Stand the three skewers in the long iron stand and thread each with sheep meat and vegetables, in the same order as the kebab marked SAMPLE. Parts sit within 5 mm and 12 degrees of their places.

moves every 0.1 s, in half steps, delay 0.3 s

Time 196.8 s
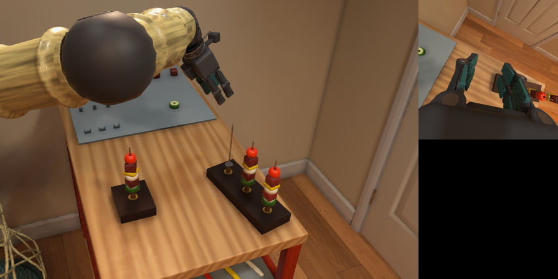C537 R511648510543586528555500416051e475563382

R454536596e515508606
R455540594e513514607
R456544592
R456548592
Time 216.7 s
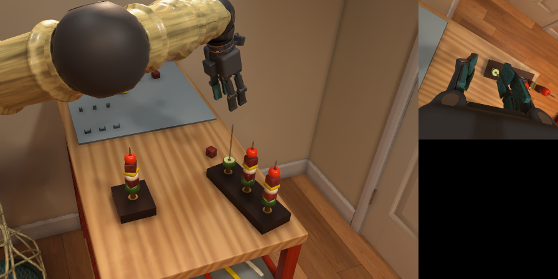C537 R519644498513599510559500419052e472560379

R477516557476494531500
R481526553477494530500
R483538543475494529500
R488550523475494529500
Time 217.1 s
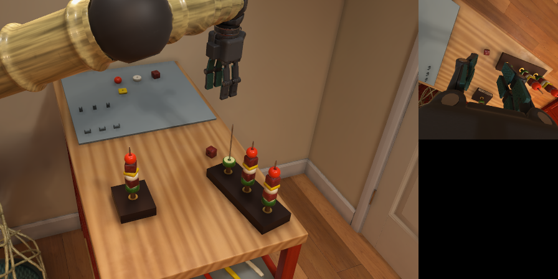C537 R514645509492600494562500421052e477561402

R495558507475496529500
R501562492475496529500
R503562482473494528500
R505560476473494528500
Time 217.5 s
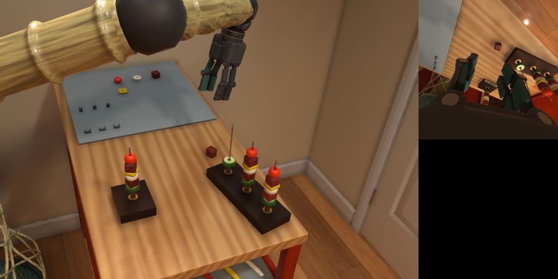C537 R512655515471593476565500424052e481570422

R504558476473494528500
R506556474473494528500
R506556474473494528500e501566565
R504556480474494526500e492552579
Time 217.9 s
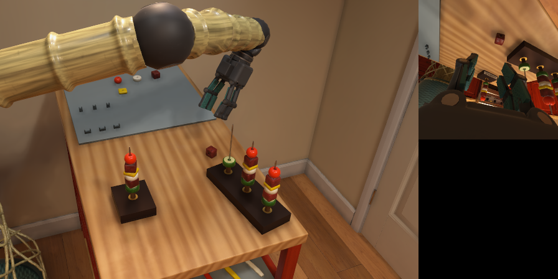C537 R513670510452576456568500427052e484584435

R500550489476494522500e477526599
R497536497482496517500e469502602
R498518504488498508500e469492580
R499506502495498502500e481492546
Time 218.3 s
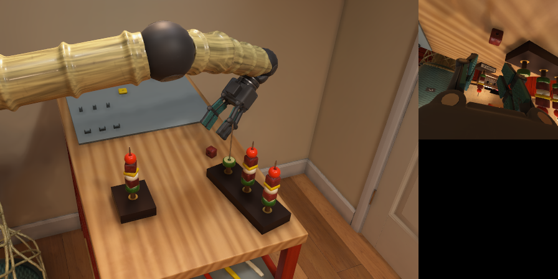C537 R514680506442559443570501429052e482595451

hold
hold
hold
R499500502
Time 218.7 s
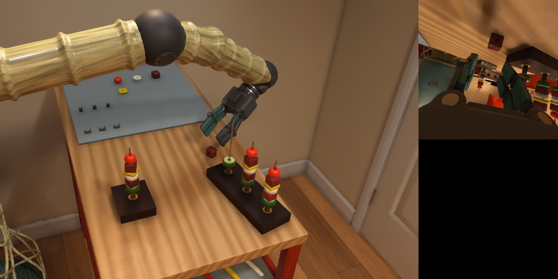C537 R513683506440553440571500430052e478594462

hold
R497508501
R497524501500498500500
R497540501
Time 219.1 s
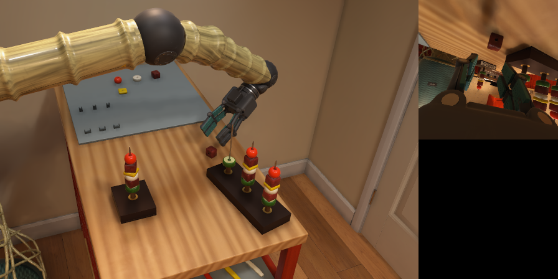C537 R513683507440553440571500430052e478594462

R497546501498498499500
R498540499
R498526499
R497512501
